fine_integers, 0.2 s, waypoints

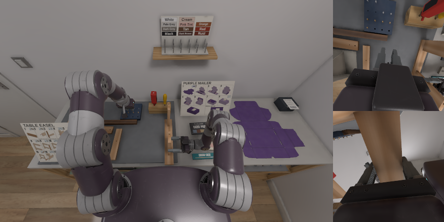R 338 -29 138, 2 100 -1, -100 2 0, 70. L 542 228 258, 33 -1 -95, -6 -100 -1, 20. Base. Head -1 53. Camera 18 -1 925, 60 -1 -80, -2 -100 0
33781,-2921,13796,-12007,12239,11883,6974,54210,22768,25787,-30945,950,-5194,2022,0,0,0,-223,9246

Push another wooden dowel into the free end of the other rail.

33811,-2888,13750,-12080,12189,11821,5942,56354,25674,21963,-30964,485,-4891,2022,5,-3,0,-218,9245
